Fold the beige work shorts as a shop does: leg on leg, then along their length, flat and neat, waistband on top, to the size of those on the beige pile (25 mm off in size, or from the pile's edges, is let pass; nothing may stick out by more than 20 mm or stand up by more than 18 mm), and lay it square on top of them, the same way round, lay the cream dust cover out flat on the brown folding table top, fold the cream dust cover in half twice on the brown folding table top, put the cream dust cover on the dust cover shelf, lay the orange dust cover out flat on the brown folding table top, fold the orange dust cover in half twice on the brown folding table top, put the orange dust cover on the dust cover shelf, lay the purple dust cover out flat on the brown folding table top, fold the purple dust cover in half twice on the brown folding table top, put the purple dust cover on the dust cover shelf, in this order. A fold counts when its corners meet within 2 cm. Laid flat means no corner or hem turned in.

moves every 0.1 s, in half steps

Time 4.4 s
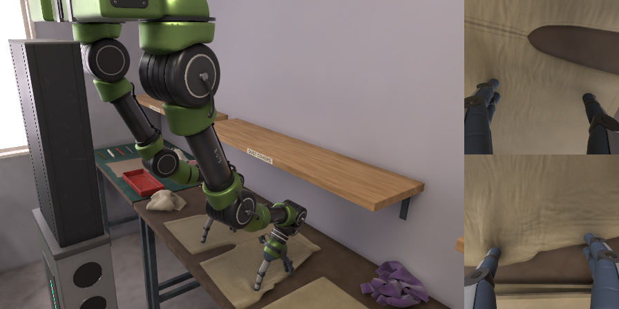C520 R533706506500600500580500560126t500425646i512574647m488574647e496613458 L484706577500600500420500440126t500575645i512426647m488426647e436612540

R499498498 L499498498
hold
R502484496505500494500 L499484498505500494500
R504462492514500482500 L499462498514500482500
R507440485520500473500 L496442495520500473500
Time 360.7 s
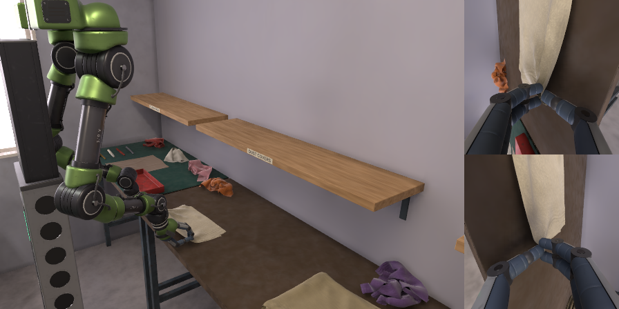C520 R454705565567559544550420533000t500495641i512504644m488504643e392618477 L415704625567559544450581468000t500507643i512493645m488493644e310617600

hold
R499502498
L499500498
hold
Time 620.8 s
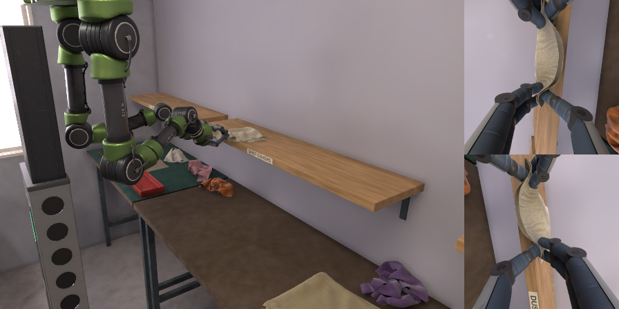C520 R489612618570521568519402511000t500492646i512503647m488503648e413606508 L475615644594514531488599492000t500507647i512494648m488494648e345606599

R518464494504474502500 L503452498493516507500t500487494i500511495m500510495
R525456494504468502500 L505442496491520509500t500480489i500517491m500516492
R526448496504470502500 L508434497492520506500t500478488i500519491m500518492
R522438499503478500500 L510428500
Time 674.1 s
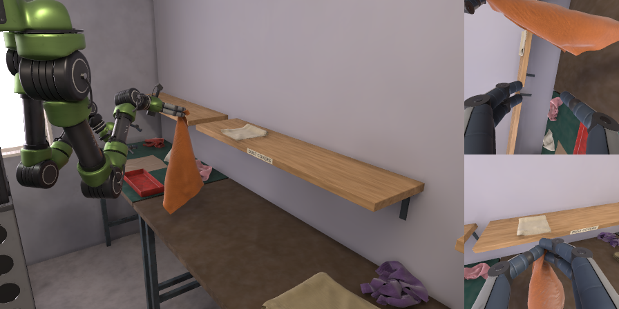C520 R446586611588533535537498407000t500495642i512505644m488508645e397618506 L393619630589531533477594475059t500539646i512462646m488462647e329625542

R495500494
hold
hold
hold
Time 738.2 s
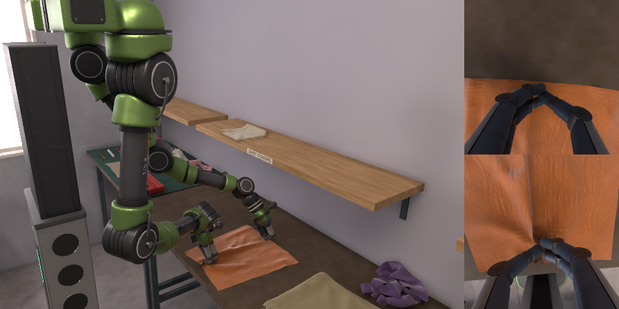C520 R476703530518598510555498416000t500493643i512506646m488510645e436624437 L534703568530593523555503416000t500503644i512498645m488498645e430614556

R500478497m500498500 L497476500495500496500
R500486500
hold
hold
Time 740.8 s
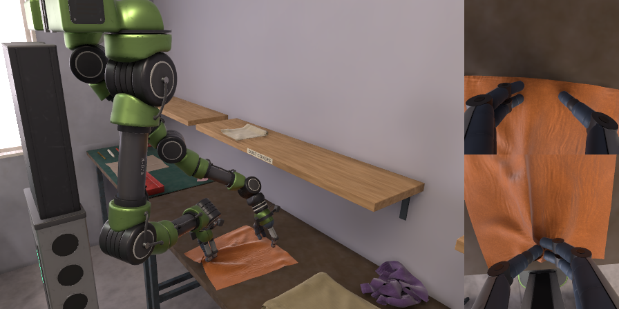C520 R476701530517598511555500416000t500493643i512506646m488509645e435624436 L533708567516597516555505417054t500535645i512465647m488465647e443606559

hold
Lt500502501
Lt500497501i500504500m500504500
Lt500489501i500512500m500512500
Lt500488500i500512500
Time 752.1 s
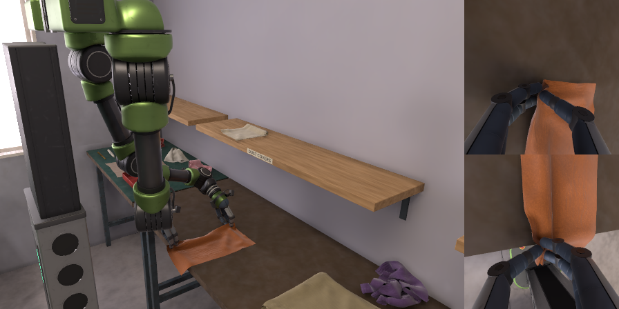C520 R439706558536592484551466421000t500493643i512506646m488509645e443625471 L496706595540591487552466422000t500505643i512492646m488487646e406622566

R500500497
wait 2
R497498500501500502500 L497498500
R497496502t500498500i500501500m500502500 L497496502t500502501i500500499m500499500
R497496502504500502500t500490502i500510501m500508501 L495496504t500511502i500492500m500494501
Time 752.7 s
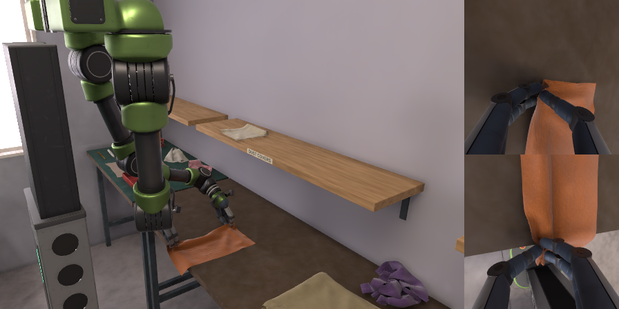C520 R439706558535592484552467421000t500492643i512507645m488510646e443625471 L496706595540591487552466422000t500506644i512492646m488487646e406622566

R495494504505500504500t500484502i500516501m500513501 L496494505t500517502i500486500m500490501
R495494504505500504500t500485502i500515501m500512501 L496494505t500516501i500486501
R495494504506500505500 L495494506
R493492507509500506500 L491490509
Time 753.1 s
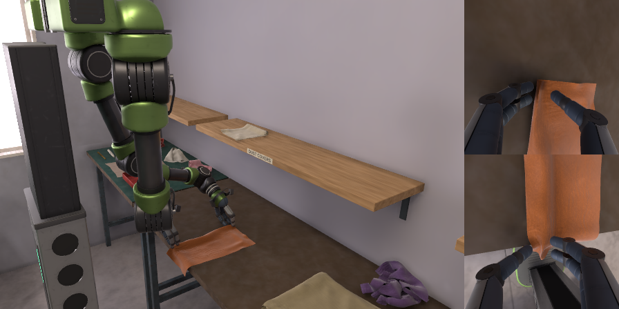C520 R438705559533593487552470420029t500476646i512522647m488522647e443625470 L495705597540591487552466422028t500523645i512478647m488478647e406622566

R491488511512500506500t500499500 L489488513i500498500
R491484514513500508500 L486484515
R489482515513500508500 L487482517
R491474511513500508500 L489474513501500502500
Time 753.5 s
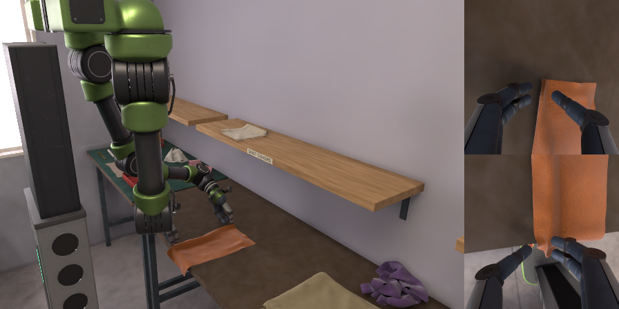C520 R437703562529595493553478418030t500476646i512523647m488523647e444625469 L493703599540591487552466422030t500524645i512477647m488477647e405623566

R493466507512500506500 L493466510504500502500
R495460504510500507500 L495458506506500505500
R499458498510500507500 L495456504509500506500
R514458478510500507500 L497454490512500506500
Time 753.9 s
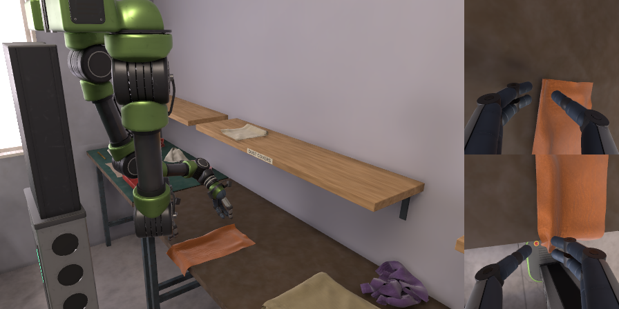C520 R436697563526597499554485417030t500476646i512523647m488523647e444626465 L492697601537592490553470420030t500524645i512477647m488477647e403623564

R530460453510500507500 L501454477514500505500
R544462431510500507500 L507454468516500505500
R551462421512500506500 L509454464519500506500
R553462417512500506500 L509454464519500506500
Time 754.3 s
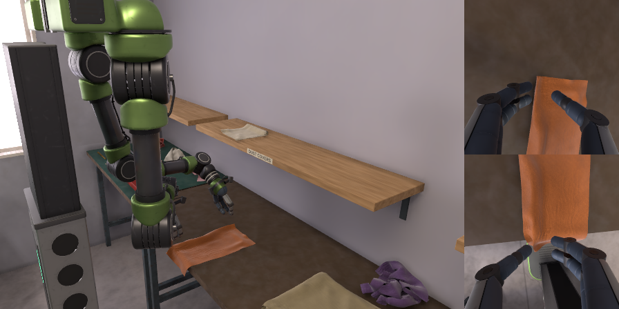C520 R443691553522598505555492417030t500476646i512523647m488523647e446626452 L493690597534594498554479418030t500524645i512477647m488477647e399625559

R553464420512500506500 L507454463519498506500
R553464420510500507500 L507454465519498506500
R549466425509500506500 L505456466516498505500
R536476444 L504466475512500503500
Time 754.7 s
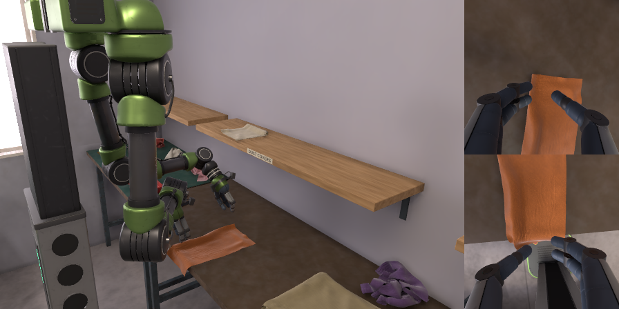C520 R451686541518598510555499416030t500476646i512523647m488523647e445624436 L494683592531595508555489417030t500524645i512477647m488477647e395626555

R521486468 L501480484507500503500
hold
R501498494500500500500
hold
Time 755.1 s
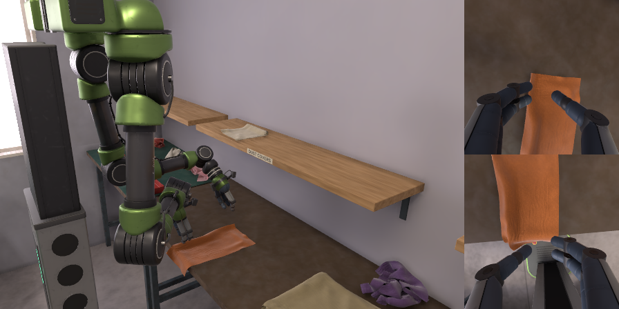C520 R453685539517598511555500416030t500476646i512523647m488523647e443623432 L494682590530595510555491417030t500524645i512477647m488477647e395626554

hold
B499501500
B493506500
B481515500
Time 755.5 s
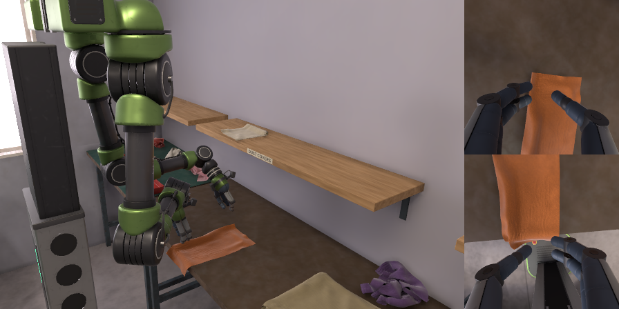C520 R451685539517598511555500416030t500476646i512523647m488523647e442623432 L493682591530595510555492417030t500524645i512477647m488477647e393626554

B469525500
B462530500
R487496502 B462530500
B468525500
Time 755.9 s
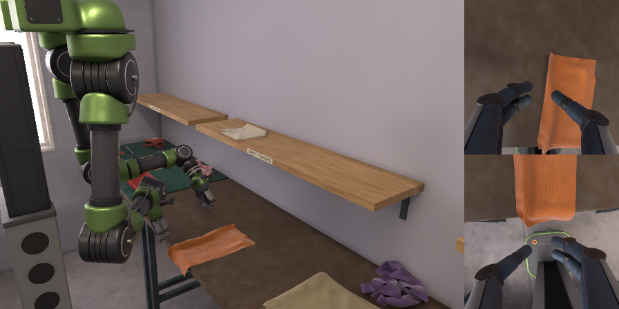C520 R429684540518598511555500417030t500476646i512523647m488523647e424623433 L471681592531595510555491417030t500524645i512477647m488477647e374626555

B480516500
hold
hold
hold
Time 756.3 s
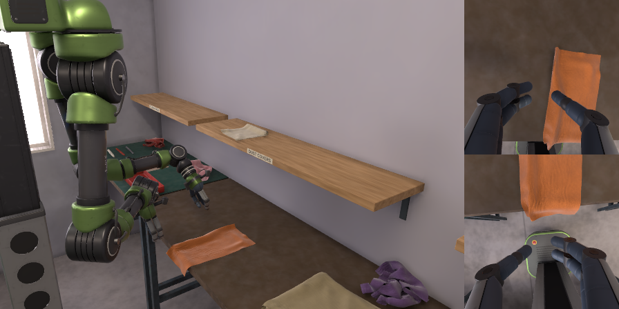C520 R427685541517598511555500416030t500476646i512523647m488523647e417623434 L469682593530595510555491417030t500524645i512477647m488477647e369626556

hold
hold
hold
hold
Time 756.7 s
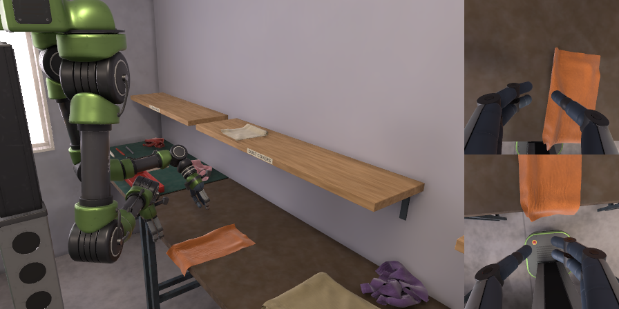C520 R426684541518598511555500416030t500476646i512523647m488523647e418623434 L468681593531595510555491417030t500524645i512477647m488477647e368626556

hold
hold
hold
hold
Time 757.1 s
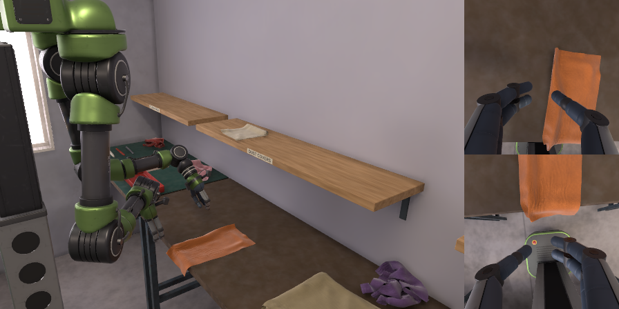C520 R427685541517598511555500416030t500476646i512523647m488523647e417623434 L469682593530595510555491417030t500524645i512477647m488477647e369626556

hold
L496498498
Rt500498500i500502500m500502500 Lt500503500i500497500m500497500
R503504490497490492500t500490500i500510500m500511500 L484502492508510501500t500511500i500489500m500489500
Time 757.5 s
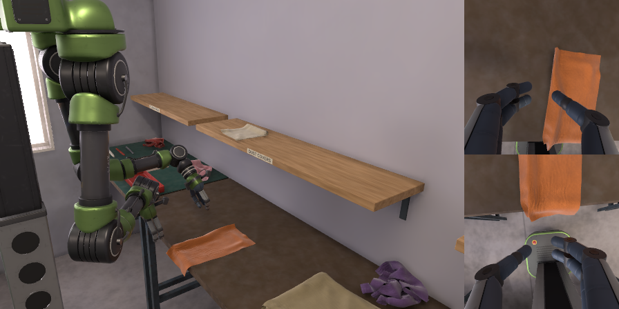C520 R426685541517598511555500417032t500475646i512524647m488524647e417623434 L468681593530595510555491417033t500526645i512476647m488476647e368626556

R509508479495478484500t500482500i500519500m500519500 L468504483518520501500t500519500i500481500m500481500
R513514466492466476500t500480500i500520500m500520500 L451508474527530500500t500519500i500481500m500480500
R513516461492460471500 L440510469531536502500
R514516458490458470500 L437508467533538501500
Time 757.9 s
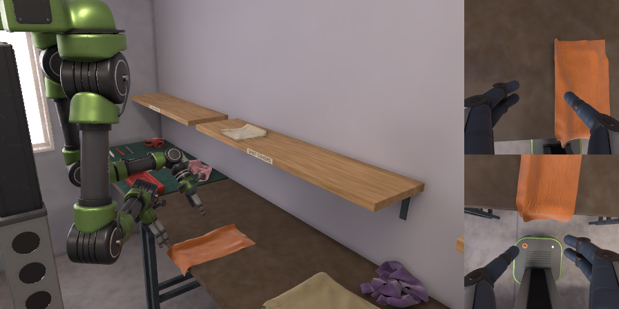C520 R429687536528595511568489427073t500455646i512544647m488544647e417623432 L461683589532593518541504409072t500545645i512456647m488456647e363626552

R514518458490458470500 L437508467534538503500
R515518459490458470500 L438510466533538501500m500499500
R517518458490460470500 L438510466534538503500
R517518458490460470500 L437512467534540503500
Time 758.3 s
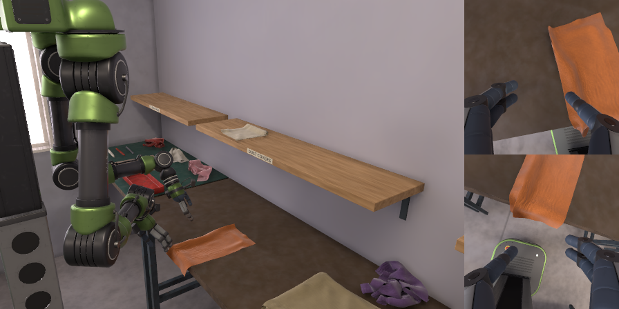C520 R432690530540591514579474445075t500453646i512545647m488545647e418621428 L452684584536589528521521405075t500547645i512455647m488454647e352626547

R517518458490458470500 L438510469534540503500
R517518458490458470500 L438510469533538501500
R517516458492458469500 L439510470531538502500
R518516457490458470500 L439510470531538502500
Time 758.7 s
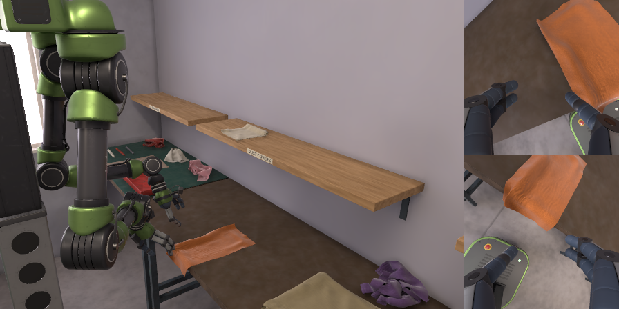C520 R435692523551584520584458466075t500453646i512545647m488545647e419619423 L442686580542584535501538408075t500547645i512455647m488454647e341624542

R518516457490458470500 L439510470534538503500
R518518457490458470500 L438512469534538503500
R517518458490460470500 L436512470534538503500
R517518458492460469500 L436512470533538501500
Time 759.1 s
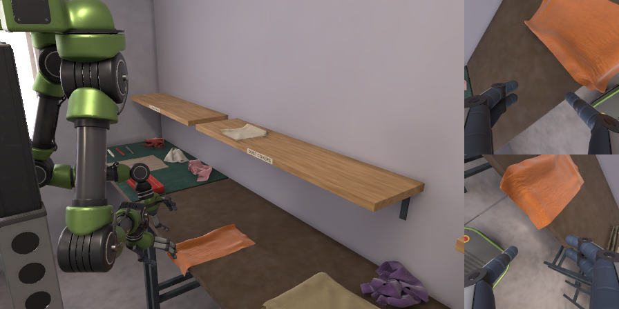C520 R438695517558576529581443487075t500453646i512545647m488545647e420617417 L433688575549577540482554418075t500547645i512455647m488454647e330621540

R518518460492460469500 L438512469533538501500
R512524472497460468500 L450522465534538495500
R506528488501464467500 L465534459532536489500
R500532503505466466500 L476544453529536482500
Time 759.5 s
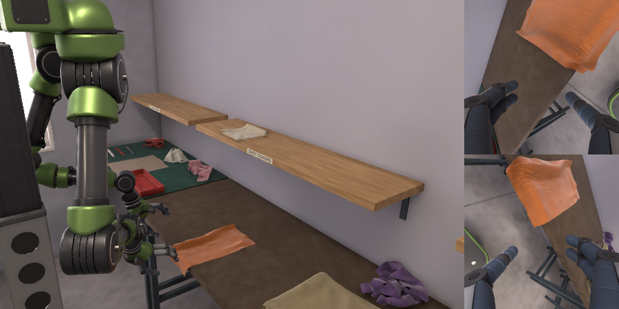C520 R440698513564566540571429504075t500453646i512545647m488545647e423615413 L426691570560568543469568434075t500547645i512455647m488454647e318617541

R497536510508466467500 L482550451528534477500
R497536512509466469500 L485552449528534477500
R497538512511466467500 L485554449528534477500
R497536512511468467500 L487552448528536477500
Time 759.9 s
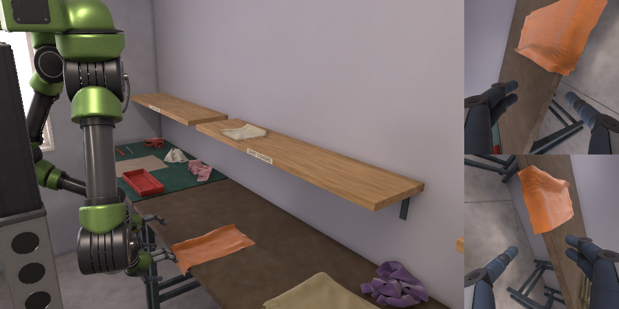C520 R440704515566552555555418512075t500453646i512545647m488545647e430615415 L424699562574554540468581452075t500547645i512455647m488454647e312614552

R497536512511468467500 L487552448527536476500
R495536514511466467500 L487552448527536476500
R495538514511466467500 L487554448527536476500
R495538511509466469500 L486554446528536477500
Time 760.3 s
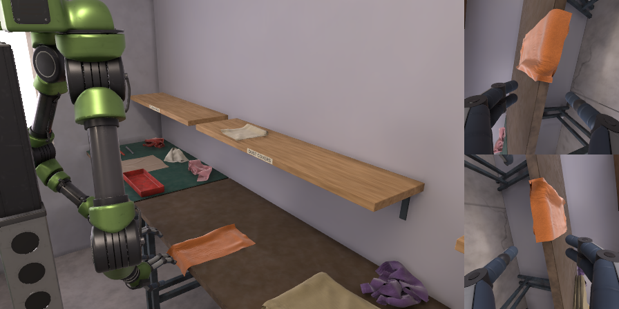C520 R439709518563536569537408515075t500453646i512545647m488545647e434617420 L422707554587538532471591471075t500547645i512455647m488454647e317615567

R497536512509468469500 L488552447525536477500
R496528508508474477500 L491538457519528481500
L496520474511518487500
hold
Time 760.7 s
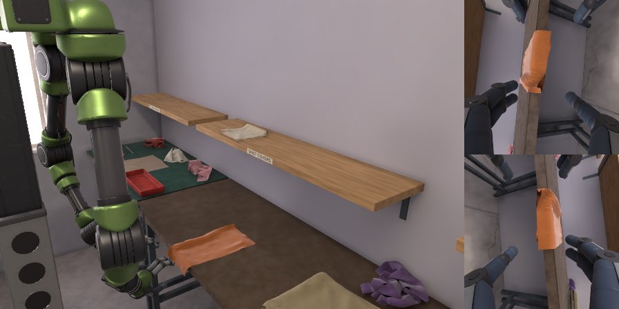C520 R439713520557526578524404515075t500453646i512545647m488545647e435619424 L421713548594526522477596484075t500547645i512455647m488454647e329617577

R499502498500498497500
hold
R500500500
R501500502 L500500500
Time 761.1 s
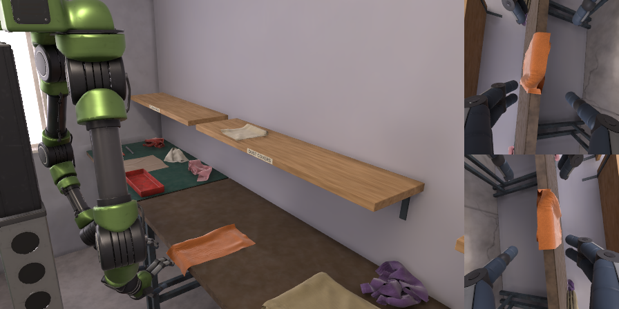C520 R439713519557526578523404515075t500453646i512545647m488545647e435619425 L421713547594526521477596485075t500547645i512455647m488454647e330618577

R511502515 L516504508
R525506531 L533508518
R537506545 L547510528
R542506551 L553508533
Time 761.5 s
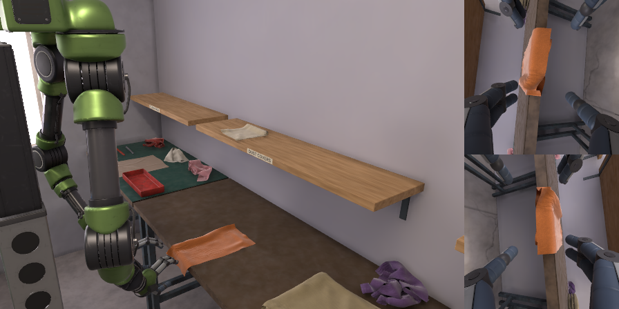C520 R442714524557526578523404515075t500453646i512545647m488545647e428620425 L426714550594526521477596485075t500547645i512455647m488454647e327618570

R546504546 L553504533
R544502540 L550502531
R543502533 L546500529
R542500527 L543498528
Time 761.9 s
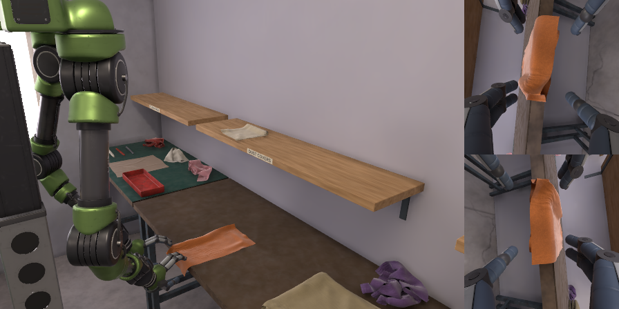C520 R449715530557526578523404515075t500453646i512545647m488545647e419622429 L433715555594526521477596485075t500547645i512455647m488454647e327620557

R538498525 L538496525
R531496519 L534494523
R527492517 L528492519
R525490517 L525490517
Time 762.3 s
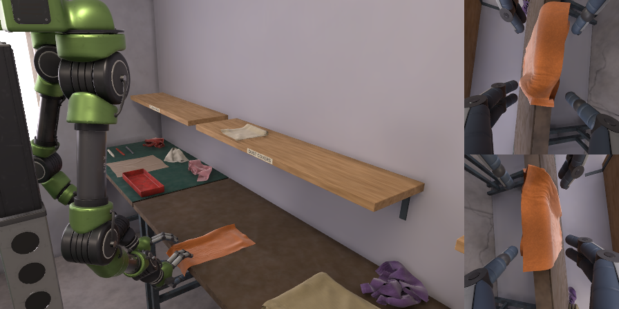C520 R454714534557526578523404515075t500453646i512545647m488545647e415623432 L439714558594526521477596485075t500547645i512455647m488454647e329621552

R519488513 L518488511
R510486507 L509484506
R503484500 L503482500
R498482497 L499482498
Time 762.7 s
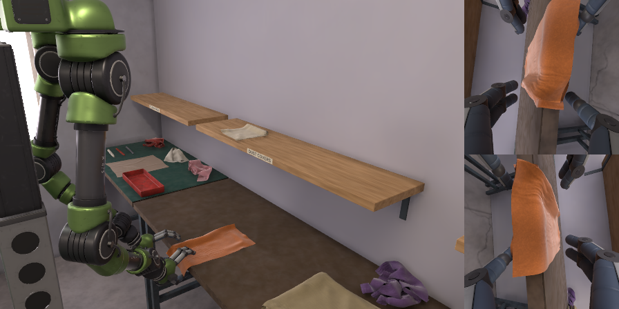C520 R456712535557526578523404515075t500453646i512545647m488545647e414623432 L440712559594526521477596485075t500547645i512455647m488454647e329621550

R495482496 L496484498
R492484496 L495486496
R491486494 L491488494
R493488493 L490486493
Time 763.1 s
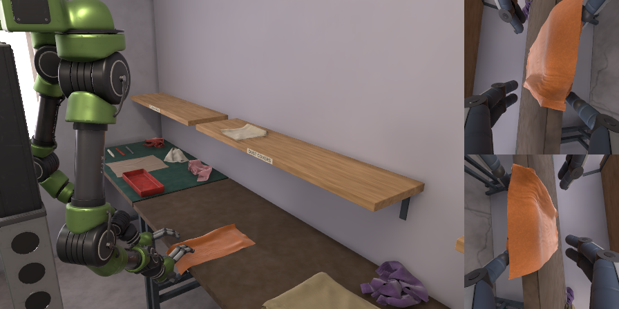C520 R455710534557526578523404515075t500453646i512545647m488545647e414622430 L440709559594526521477596485075t500547645i512455647m488454647e327621551

R493486493 L491484494
R495482496 L492482496
R496478498 L495480496
R496478498 L496478498
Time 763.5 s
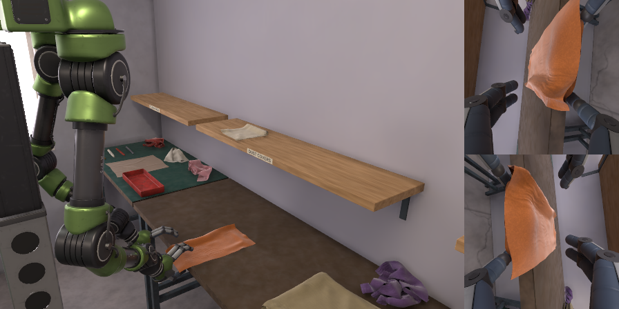C520 R454707534557526578523404515075t500453646i512545647m488545647e414621427 L438707558594526521477596485075t500547645i512455647m488454647e324620552

R496476498 L496476498
R495476496 L498476497
R496474498 L495474496
R496474498 L495474496
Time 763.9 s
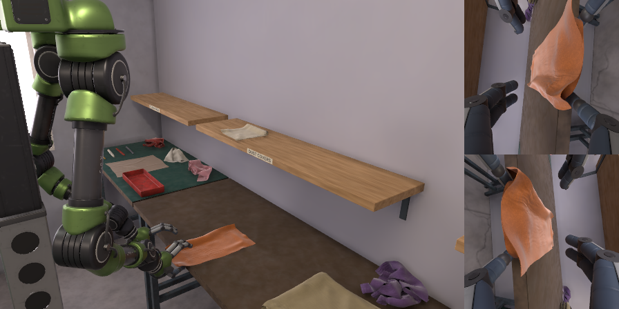C520 R453703533557526578523404515075t500453646i512545647m488545647e414620425 L438703557594526521477596485075t500547645i512455647m488454647e322619552

R496480498
L499488498
hold
hold
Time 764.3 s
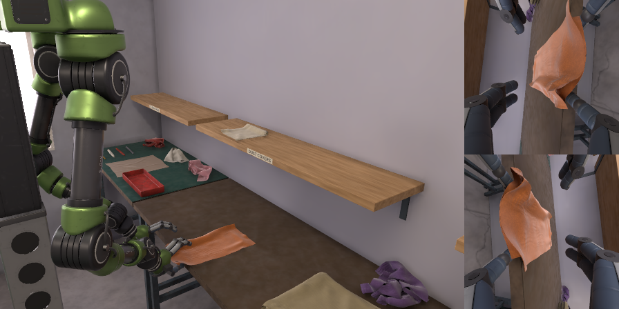C520 R453701533557526578523404515075t500453646i512545647m488545647e414619423 L438701557594526521477596485075t500547645i512455647m488454647e320618553

hold
hold
hold
L500500500
R501500502
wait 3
R493512497 L495514496
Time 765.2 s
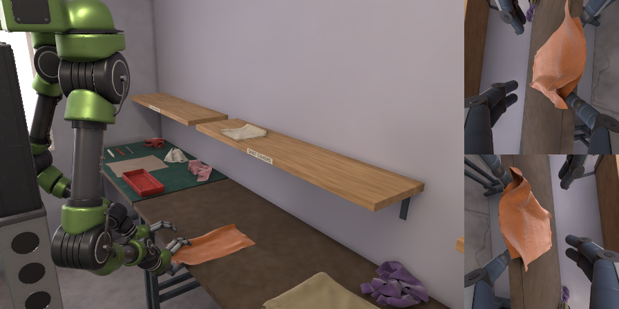C520 R453701533557526578523404515075t500453646i512545647m488545647e414620423 L438701557594526521477596485075t500547645i512455647m488454647e320618553

R487526492 L488526494
R483536490 L483536490
R481538487 L482538489
R477528482498500501500 L477528485500500503500
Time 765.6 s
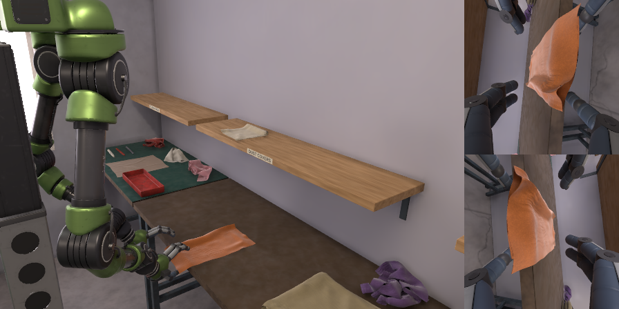C520 R451707532557526578523404515075t500453646i512545647m488545647e416620424 L435706556594526521477596485075t500547645i512455647m488454647e322619555

R471516477498500504500 L469516481498500504500
R467506472496500505500 L462506478496500505500
R468500469495500506500 L460500479496500505500
R475486476494498509500 L469486488494500509500
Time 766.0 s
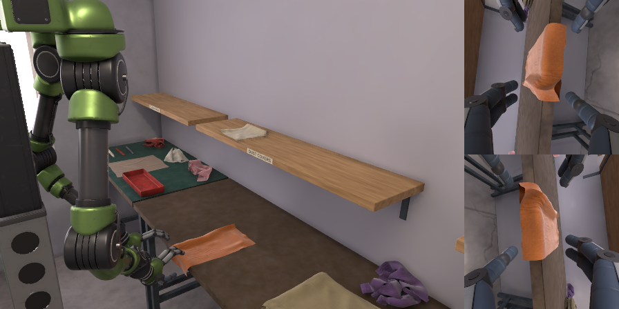C520 R446708527556529578525405517075t500453646i512545647m488545647e420619422 L430708553594529521475595483075t500547645i512455647m488454647e320618560

R483472487492498513500 L480472500492502513500
R489458495492496516500 L489460508489504515500
R493452500491496519500 L492454513487504517500
R493452500490496520500 L497450512486504515500
